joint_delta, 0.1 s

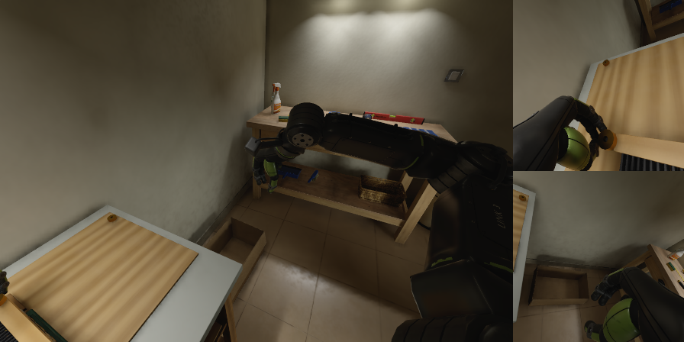R joints 110 69 -92 118 76 -77 51, 469 -282 262, -1 0 -100, 100 0 -1, 30, tips 15 24 124, 24 69 125, 6 69 125, -10 40 66, -21 39 59. L joints 107 63 -120 90 92 -37 9, 566 351 123, 1 -1 -100, -95 31 -2, 0, tips 4 -45 118, 23 -62 124, 6 -57 122, -10 -43 56, -22 -42 51. Torso joints 445. Base. Camera 103 -42 585, 73 -42 -54, -50 -87 0

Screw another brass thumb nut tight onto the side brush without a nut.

R501503501503500499500501t501500500i500500500m500500500r500500500l500500500 L501502501506507494495500t512496500i498510497m500505498r500500500l500500500
